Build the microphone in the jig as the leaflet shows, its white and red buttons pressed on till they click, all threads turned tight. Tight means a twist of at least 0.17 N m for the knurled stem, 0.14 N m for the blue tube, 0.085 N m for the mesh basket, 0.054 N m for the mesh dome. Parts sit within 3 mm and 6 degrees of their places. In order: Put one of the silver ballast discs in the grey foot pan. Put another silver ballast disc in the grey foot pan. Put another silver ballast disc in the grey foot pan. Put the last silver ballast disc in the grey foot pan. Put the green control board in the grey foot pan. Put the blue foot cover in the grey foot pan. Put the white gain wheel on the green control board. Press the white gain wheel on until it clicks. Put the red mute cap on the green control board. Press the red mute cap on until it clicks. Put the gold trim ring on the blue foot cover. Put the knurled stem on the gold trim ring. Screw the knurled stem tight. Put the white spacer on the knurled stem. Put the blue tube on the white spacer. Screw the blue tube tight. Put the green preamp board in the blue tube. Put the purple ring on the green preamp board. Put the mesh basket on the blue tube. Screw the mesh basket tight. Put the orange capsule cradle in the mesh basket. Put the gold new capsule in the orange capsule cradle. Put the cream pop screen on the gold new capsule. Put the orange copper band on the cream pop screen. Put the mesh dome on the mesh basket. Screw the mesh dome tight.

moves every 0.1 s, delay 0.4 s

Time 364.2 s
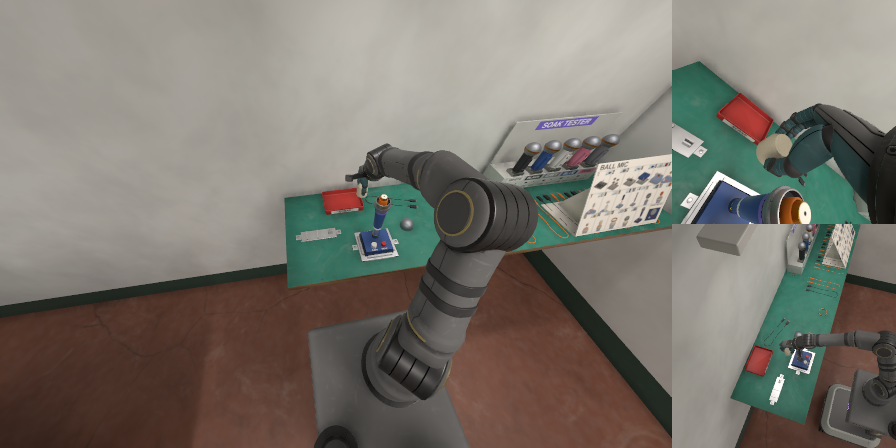C551 R527624394497600501498499600032t512516604i520561606m506561605e546550293

hold
hold
R500499501499500500500
hold
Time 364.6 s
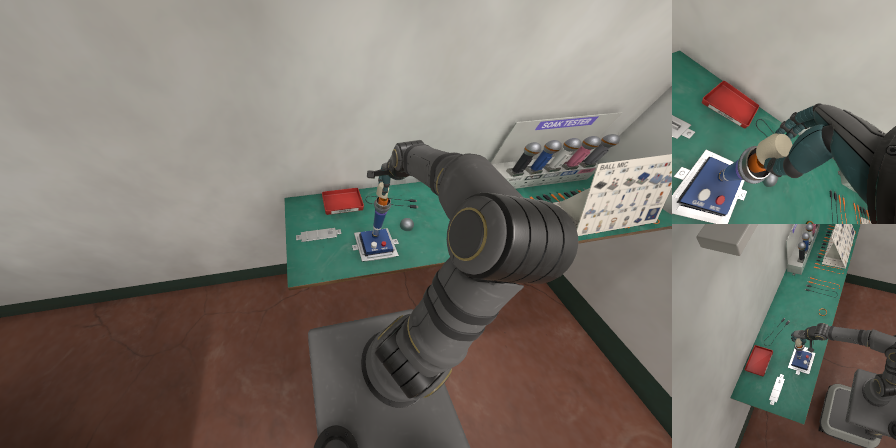C551 R540620386497600501505500600032t512516604i520561606m506561605e545548286

hold
hold
hold
hold
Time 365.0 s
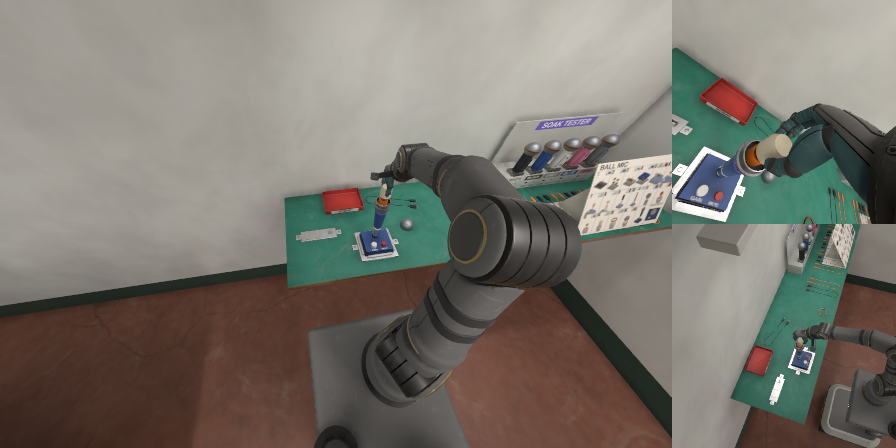C551 R541620386497600500506500600032t512516604i520561606m506561605e545548286

R500506502
R499512502501500501500
R499514502e508502505
R500511501
R500509501
R500509501
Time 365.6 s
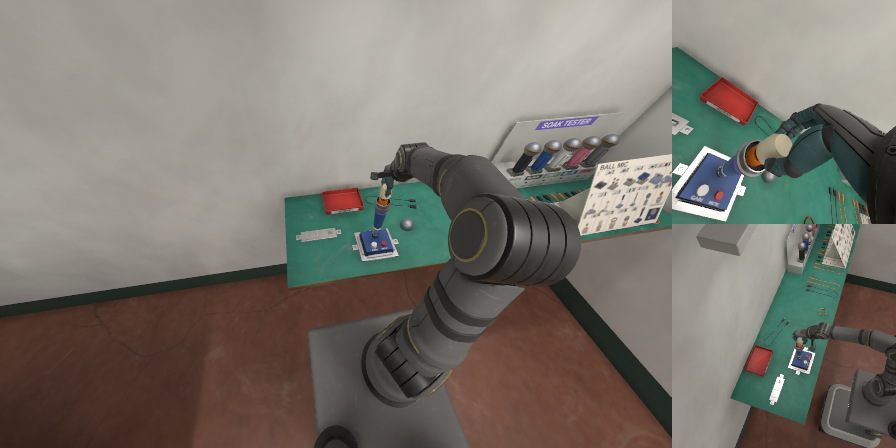C551 R540622386497600501506500600032t512516604i520561606m506561605e545548287

R500511501
R500513500
R501512500
R500509500
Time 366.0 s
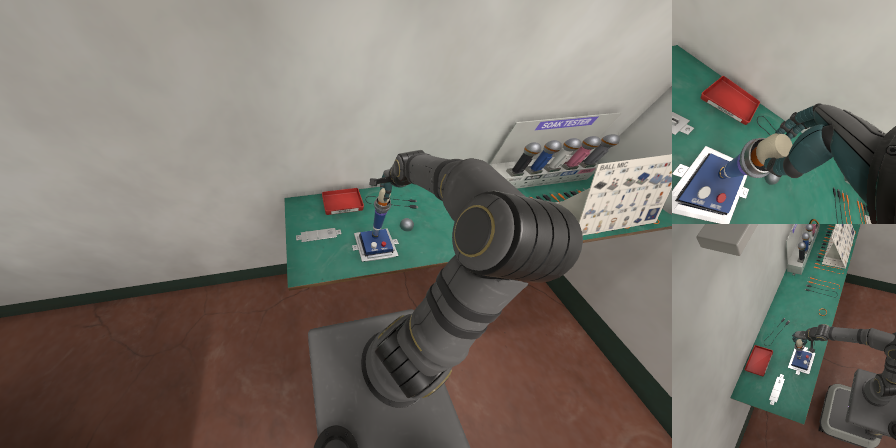C551 R540626387496600501506499600032t512516604i520561606m506561605e547549288

R500505500
hold
R500500501
hold
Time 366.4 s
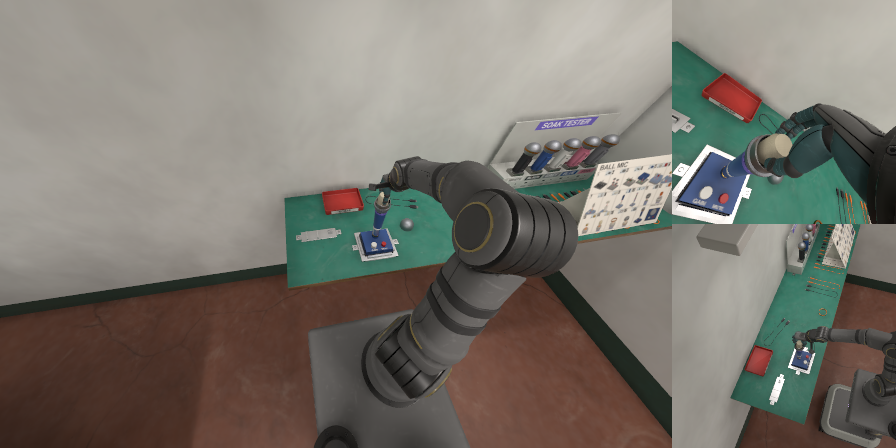C551 R540630387496600501506499600032t512516604i520561606m506561605e548549290

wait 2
Rt501503500m500499500
Rt500501500i500499500
Rt500499500i500501500m500501500
Rt500499500i500502500
Rt500498500i500502500m500502500
Rt500497500i500503500m500503500
Rt500496500i500506500m500505500
hold
Ri500503500
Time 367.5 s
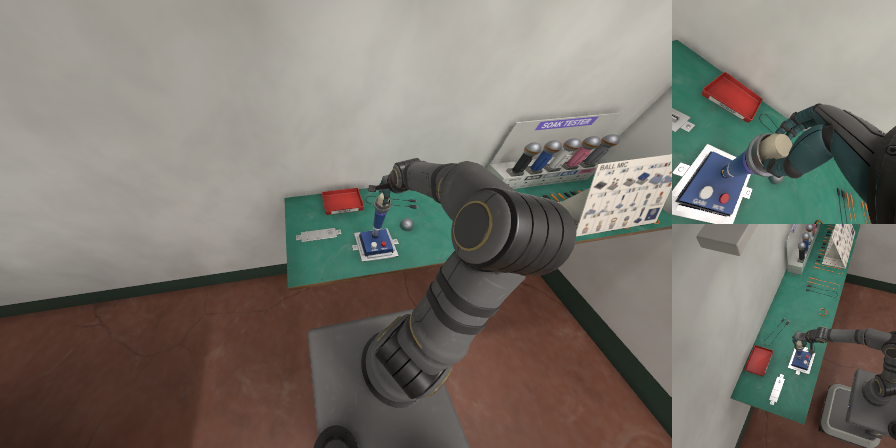C551 R540631387496600501506499600035t512515604i520563606m506563605e548550290

hold
hold
Rt501500500
hold
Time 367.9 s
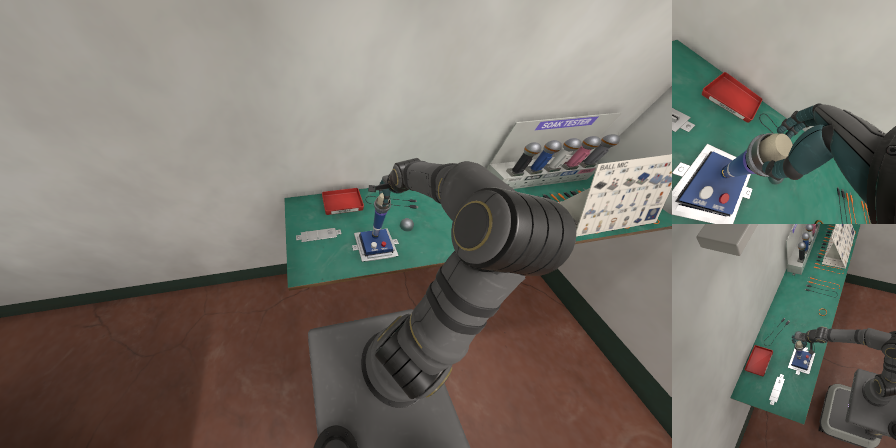C551 R540631387496600501506499600044t513511604i520568606m506568605e548550290

hold
R500491500t500495500i500505499m500506500
R502483500t500489500i500511499m500511500
R511481500500501500500t500488500i500512500m500512500
R524489501500504500500
R541506502499507499500
R553524502499510499500
R560535502500512500500
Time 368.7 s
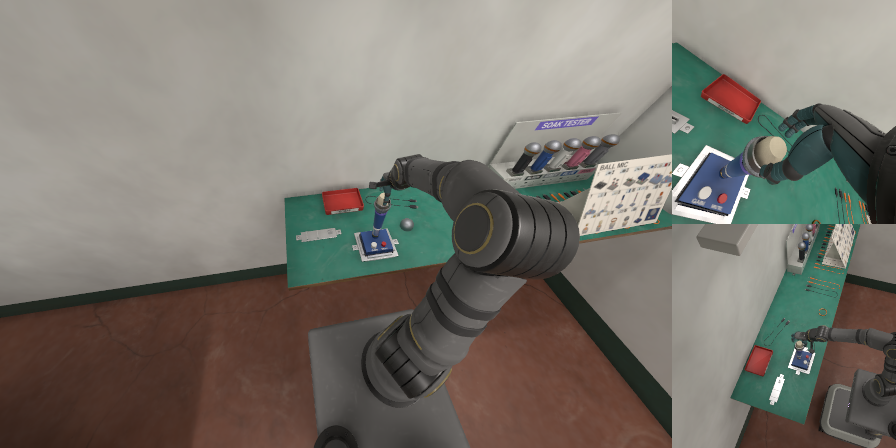C551 R541626387496600501506499600062t513502605i520577605m506577605e548549288

R562538502500512500500
R562538502500512499500
R561538502500512499500
R561538502500512499500
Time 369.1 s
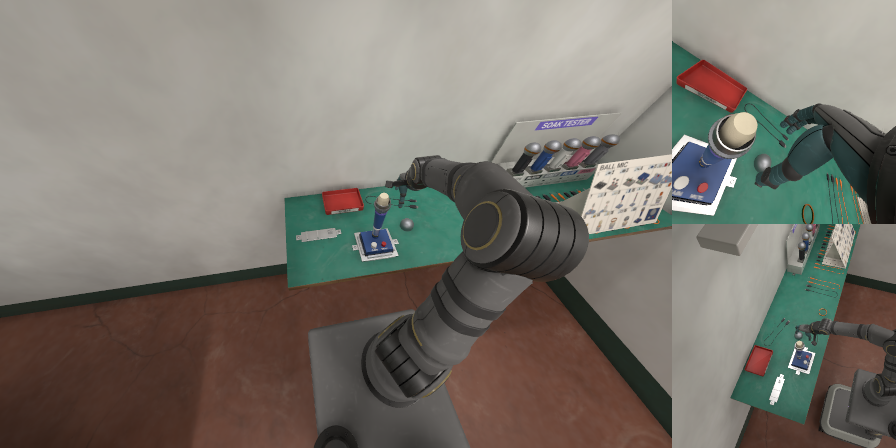C551 R559633387497600501518500598070t513498604i520581606m506580605e553551291

R562538502500511499500
R562538502500511499500
R562538502500512499500
R561538502500512499500
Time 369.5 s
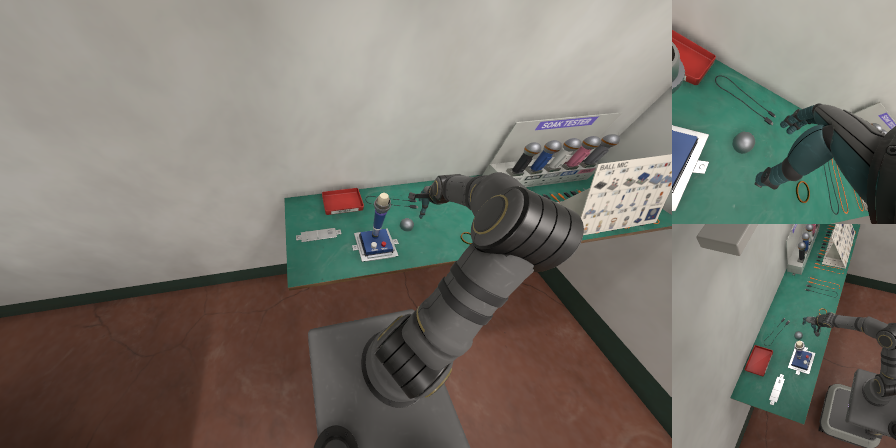C551 R582647388497600501533500595070t513498604i520581606m506580605e561558298

R561538502500512498500e526539516
R562538502500512498500e526544514
R561537503500512499500
R557535503500511499500
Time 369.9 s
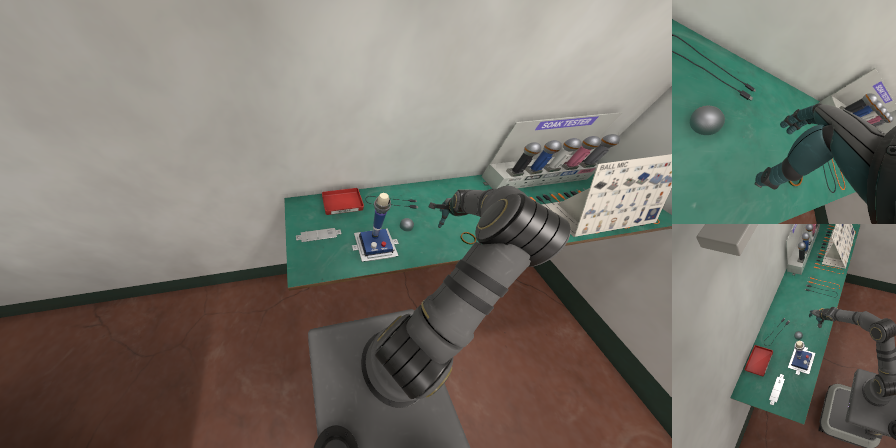C551 R605661389498600501546500589070t513498604i520581606m506580605e571569305

R551531502500510499500
R539523501500507499500
R527515501500505499500
R514508501
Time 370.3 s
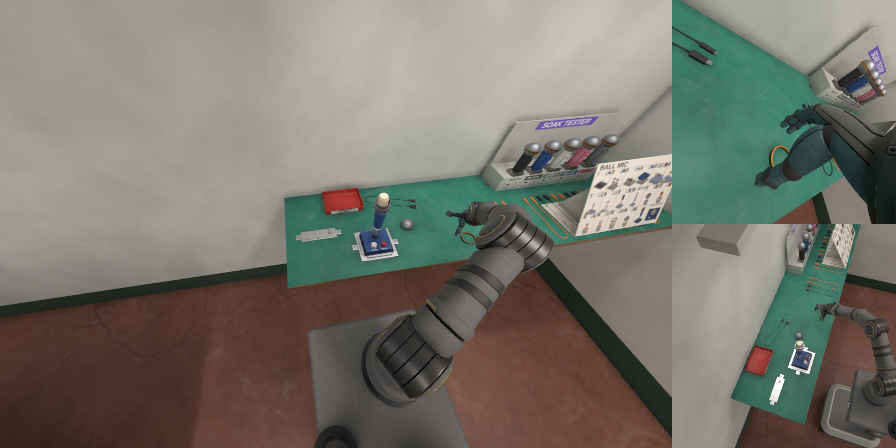C551 R627675389499600500559500581070t513498604i520581606m506580605e580587309

R506503501
hold
hold
hold
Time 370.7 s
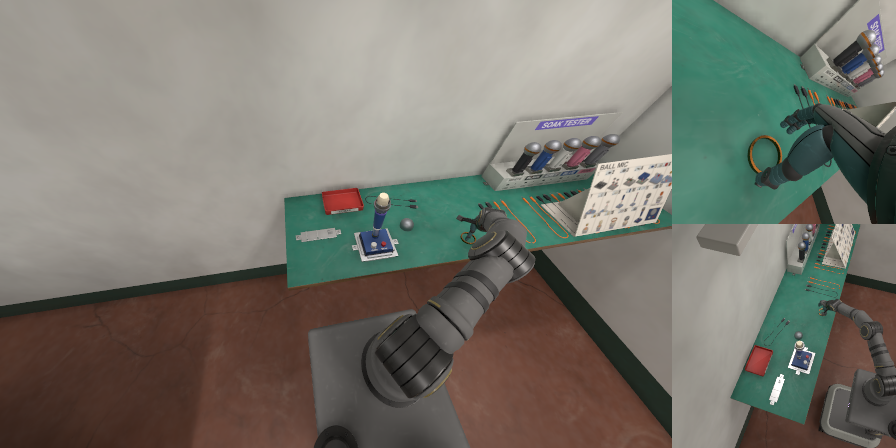C551 R639683390500600500564500577070t513498604i520581606m506580605e583600311

hold
hold
hold
hold
R499499501
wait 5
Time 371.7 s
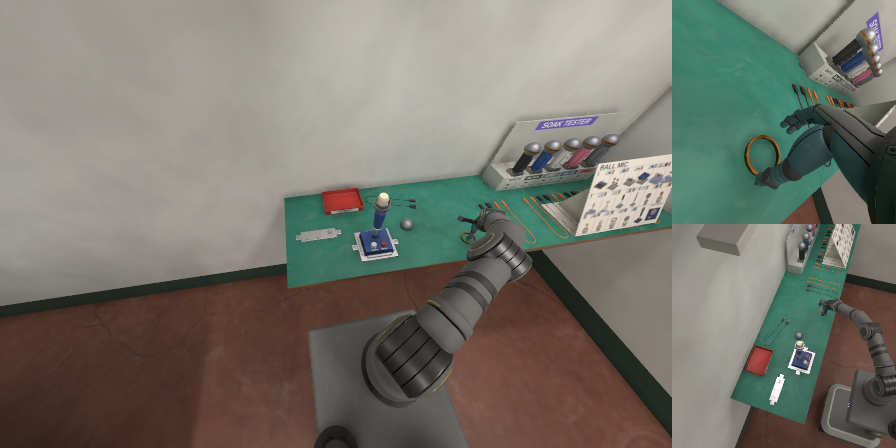C551 R639682390500600500564500576070t513498604i520581606m506580605e583600311

hold
R500505500
R501511499
R502517499
R502519499
R500516500
R500512500
hold
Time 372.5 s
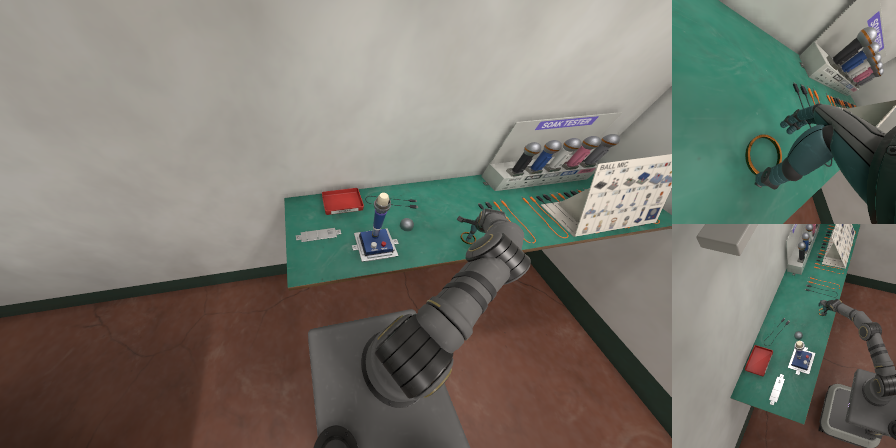C551 R640685390500600500564500576070t513498604i520581606m506580605e584603312

hold
R499501500
hold
hold
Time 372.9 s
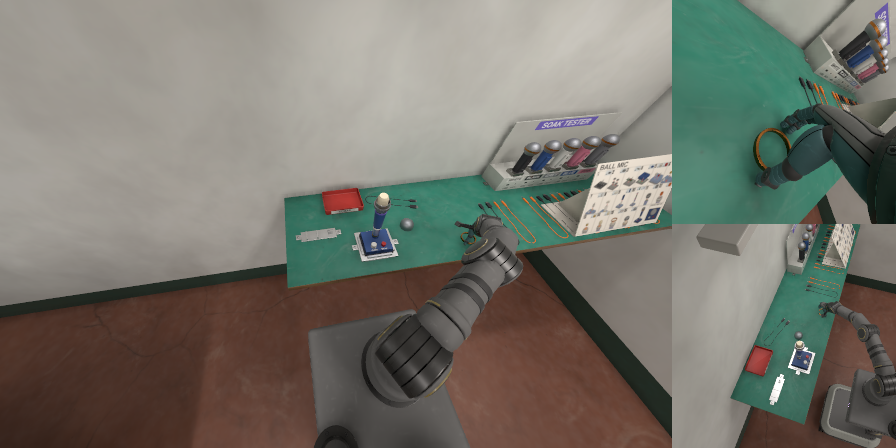C551 R640691389500600500564500576070t513498604i520581606m506580605e584607312

Rt500505500i500496500m500495500
hold
Rt500505500
Rt500505500i500496500m500495500
Rt500505500m500495500
Rt500505500i500496500m500495500
Rt500505500i500496500m500495500
Rt500505500m500495500
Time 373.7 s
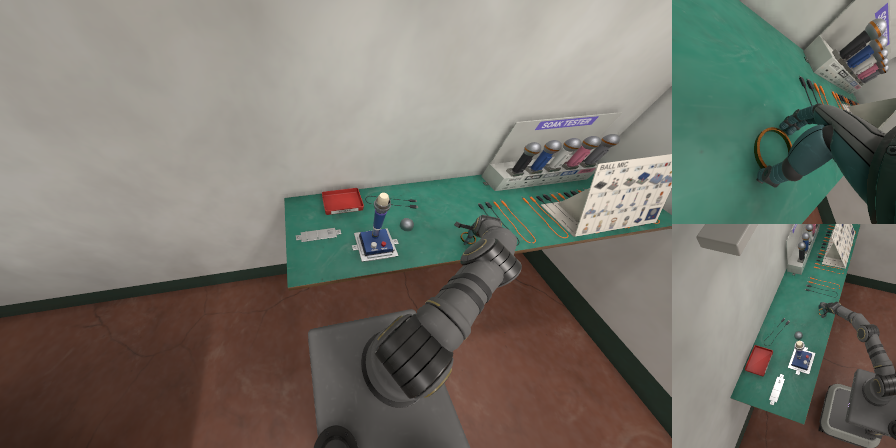C551 R640691390500600500564499576061t513503604i520576606m506578605e583607312

Rt500500501i500501500m500495500
Rt500503500i499499500m500499500
Rt500508500i499497500m500497500
hold
R500498500
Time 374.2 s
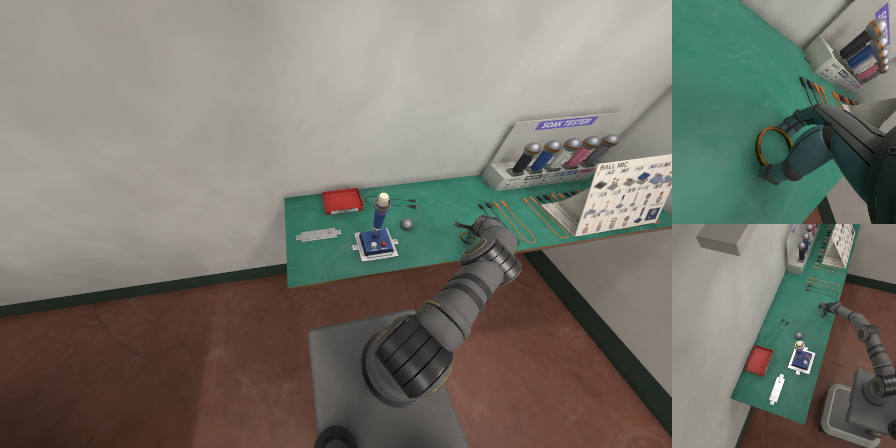C551 R640691390500600500564500576055t513506605i521574606m506574605e583607312

R500493500
R500487500m500496500
R500482500
R500484501
hold
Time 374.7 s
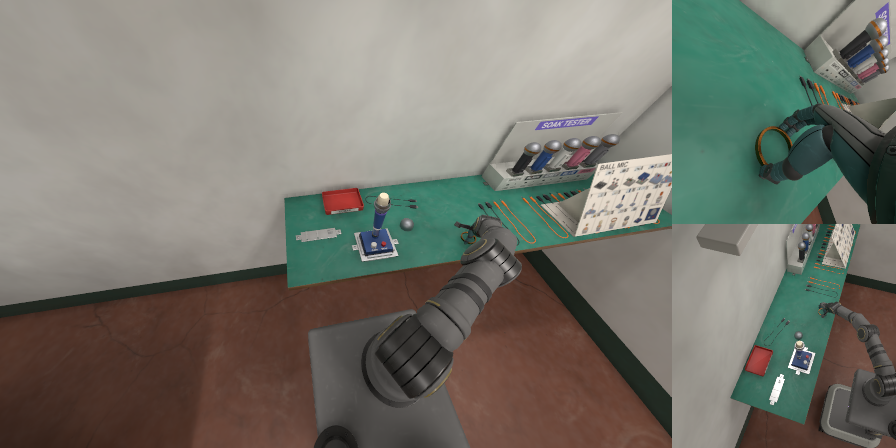C551 R640690389500600500564500576054t513507605i520574605m506574605e583606312

hold
R499499500
hold
R500499500
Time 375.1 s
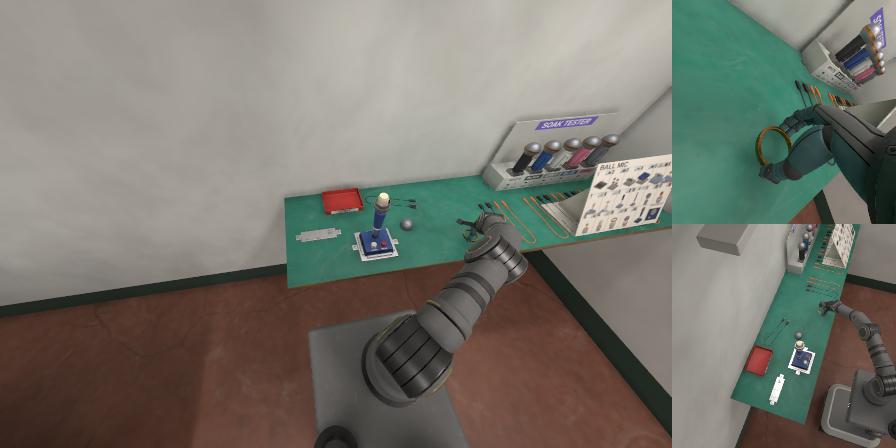C551 R640685390500600500564500576054t512507605i520574605m506574605e584603312

hold
R499499500
R493494500500499500500
R484488500500497500500
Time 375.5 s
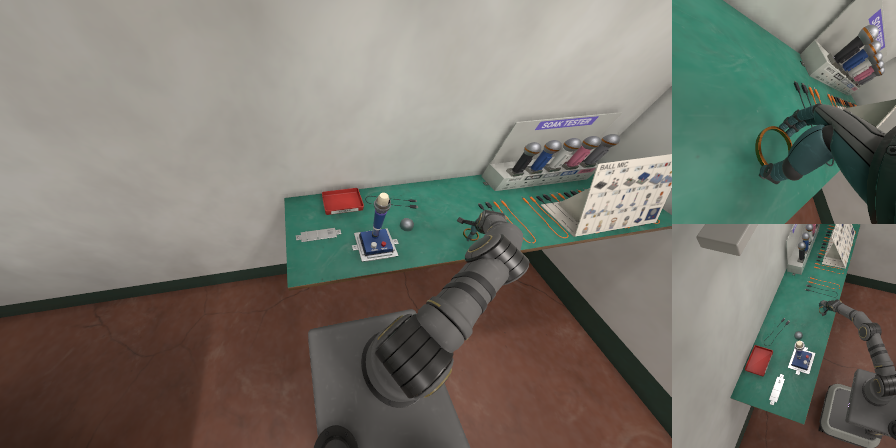C551 R640685390500600500564500576054t512507605i520574605m506574605e583602312

R472479500500495500500
R461472499500493500500
R452464498500491500500
R447460498499490500500
R444458498499490500500
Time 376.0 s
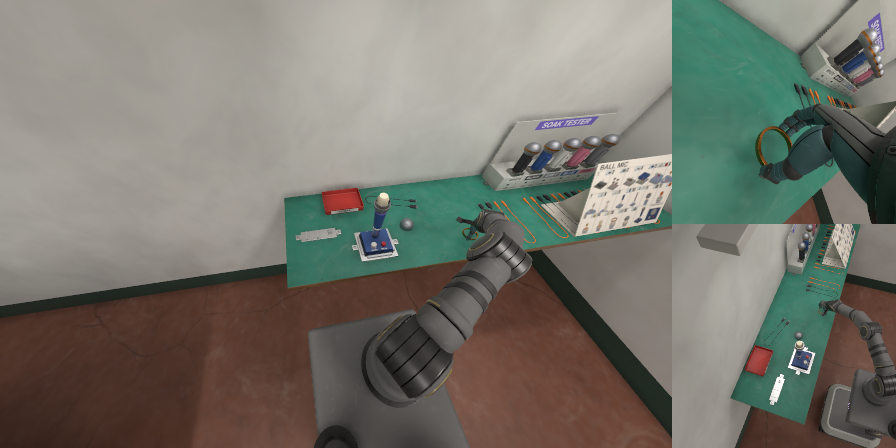C551 R636682389500600500563500578054t512507605i520574605m506574605e582595311

R443458498499490500500
R443458498499490501500
R443458498499489501500
R443458499499489500500
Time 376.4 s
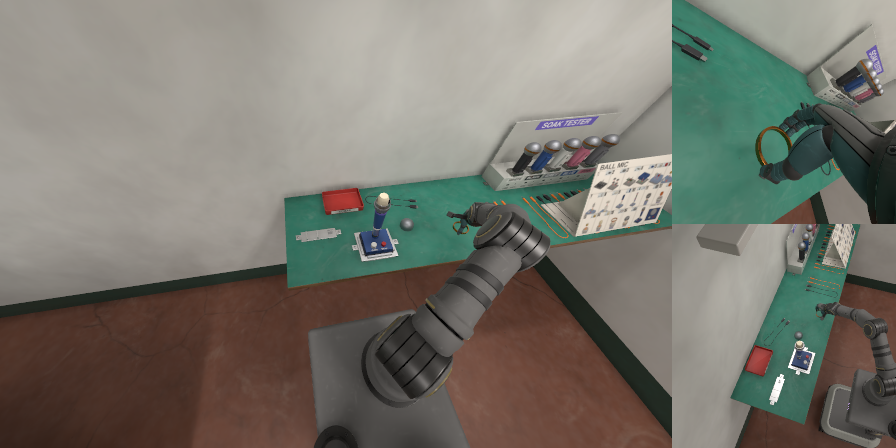C551 R619669389501600500554499584054t512507605i520574605m506574605e574576308

R443458499499489500500e479472478
R443458499499489500500e479476477
R444458498500490500500e479479477
R443458499500489500500e477481479
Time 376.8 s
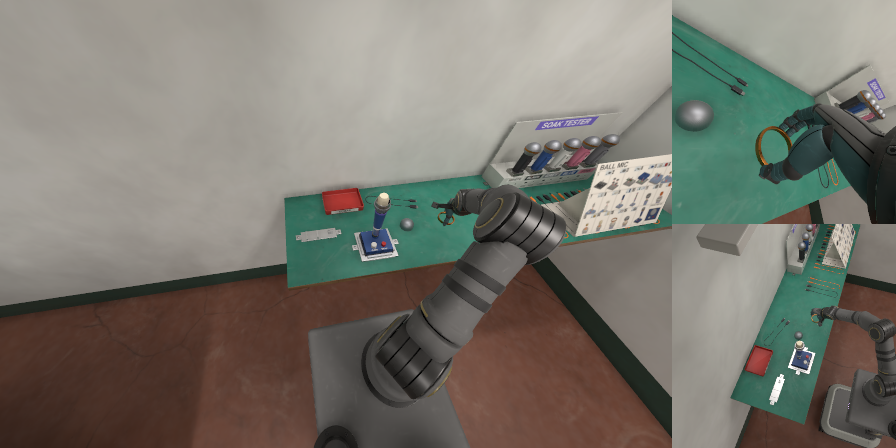C551 R598653388501600500542500591054t512507605i520574605m506574605e564562301

R443458499500489501500
R442460499499488501500
R442465499499488500500
R443475499499489500500
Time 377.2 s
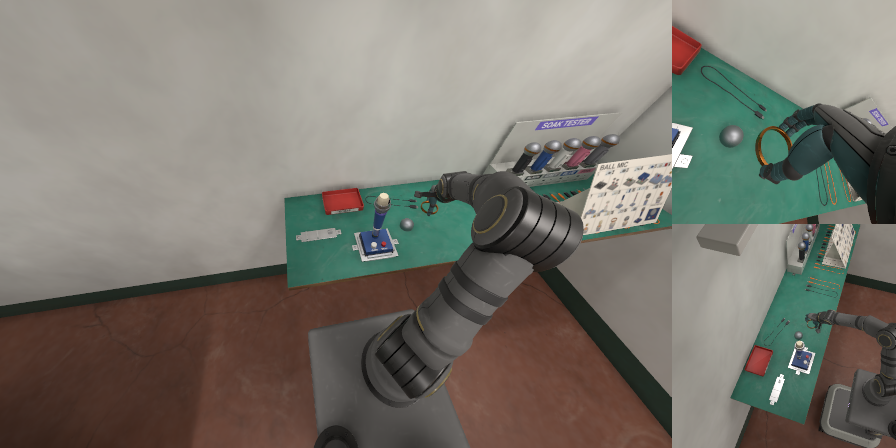C551 R577638387502600500530499596054t512507605i520574605m506574605e556553293

R446487499500490500500
R458497499500493500500
R471502500500495500500
R485502500
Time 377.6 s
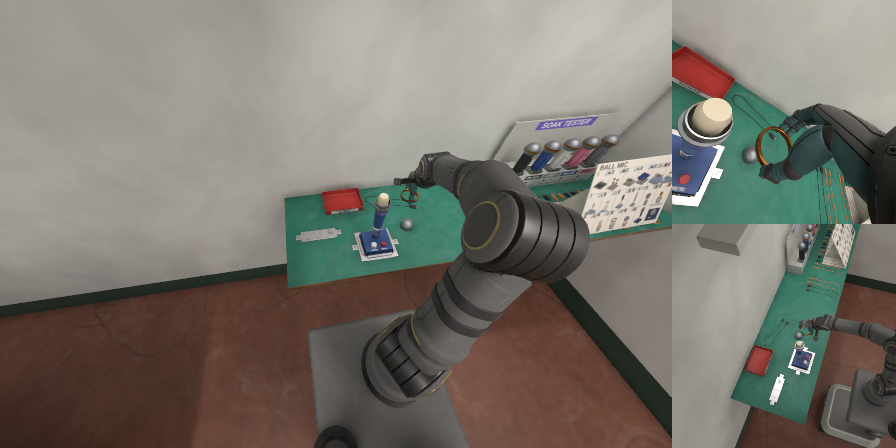C551 R556624387502600500515500599054t512507605i520574605m506574605e547549287

hold
hold
hold
R501500501
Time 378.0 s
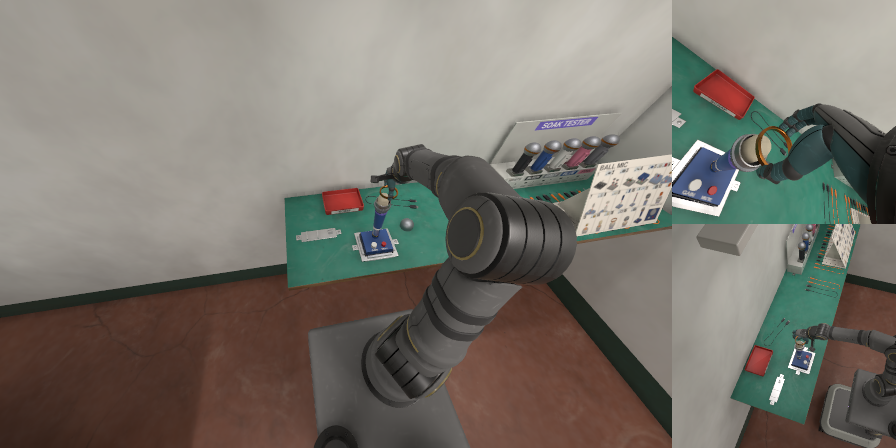C551 R541623386502600500506500600054t512507605i520574605m506574605e544548287

hold
hold
hold
hold
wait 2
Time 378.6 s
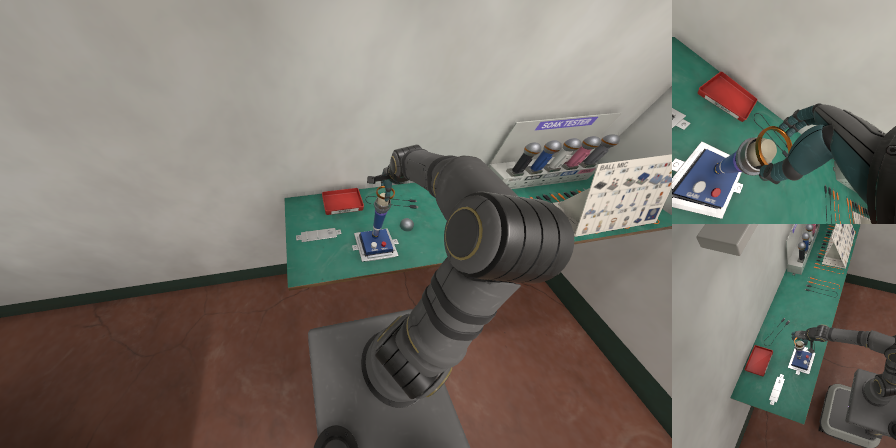C551 R541623386502600500506500600054t512507605i520574605m506574605e544548287

hold
hold
R501500500
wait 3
R499508501
R499515500499500500500
R499520500
R500519500
R500515501
R500511501
R500508500
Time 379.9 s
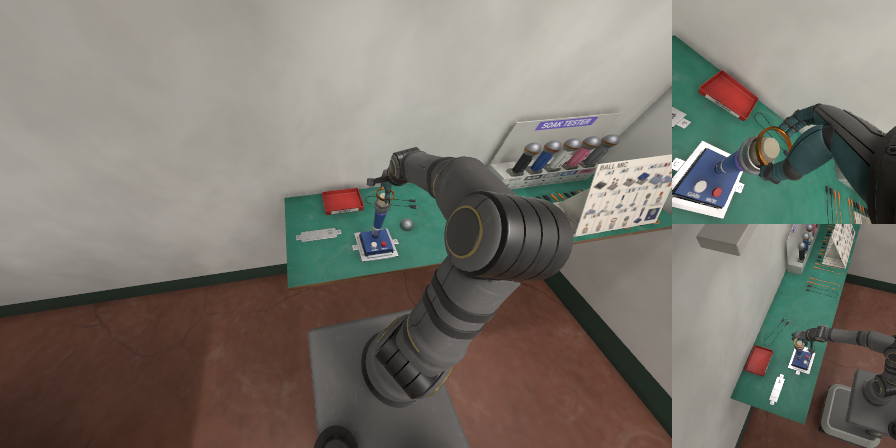C551 R540626386502600499506501600054t512507605i520574605m506574605e545548288

R500508500
R500508500
R500508500
R500505500
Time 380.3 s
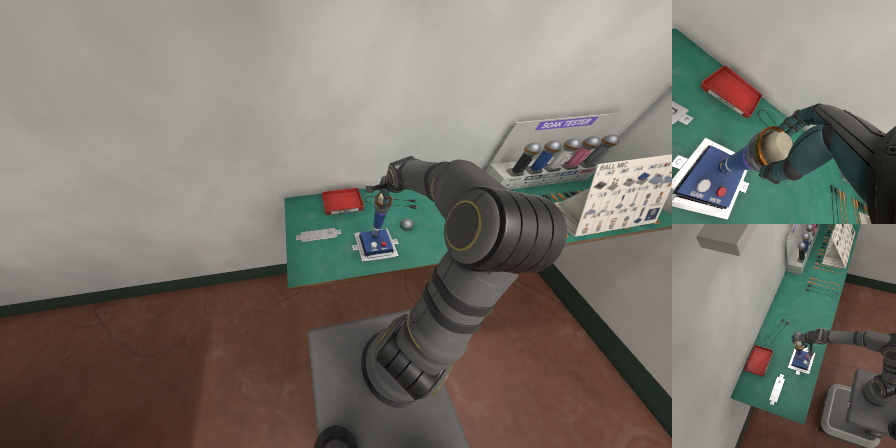C551 R540632386502600499506501600054t512507605i520574605m506574605e546549291

hold
hold
hold
Rt500503500i500498500m500498500
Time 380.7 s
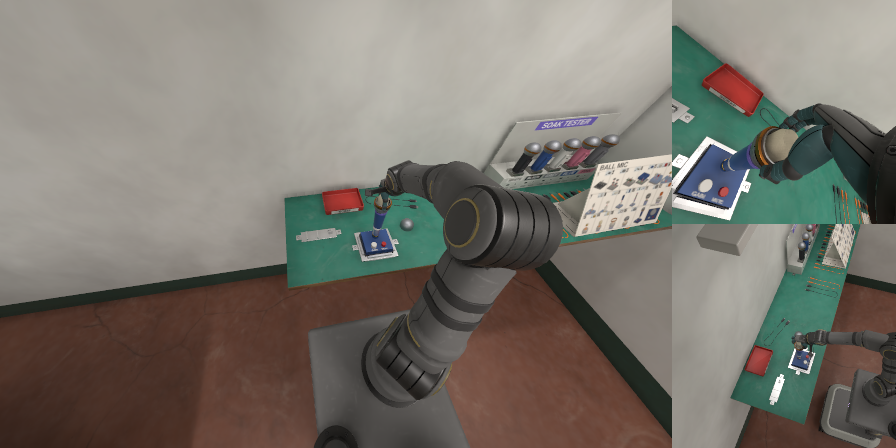C551 R540635386502600499506501600054t512507605i520574605m506574605e546550292

Rt500499500i500499500m500499500
Ri500501500m500501500
Rt500498500i500502500m500502500
Rt500498500i500503500m500503500
Rt500497500i500503500m500503500
Rt500496500i500503500m500504500
R501500501t500496500m500502500
